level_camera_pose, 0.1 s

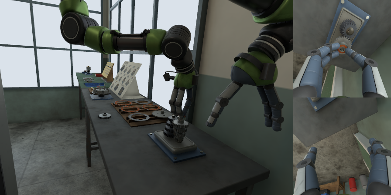R 227 131 354, 0 100 0, 100 0 7, 126, tips 0 -75 146, 12 74 147, -12 74 147. L 132 180 547, 0 100 0, 71 0 70, 13, tips 0 16 144, 12 -14 146, -12 -15 146. Base. Camera 319, 1 24 97, 100 -6 0
R557533338500600500600500507126t500500500i500500500m500500500 L533545387500600500571500570013t500500500i500500500m500500500 B500500500

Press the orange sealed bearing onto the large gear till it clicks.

L533545387500600500571500570000t500474485i500522489m500523489
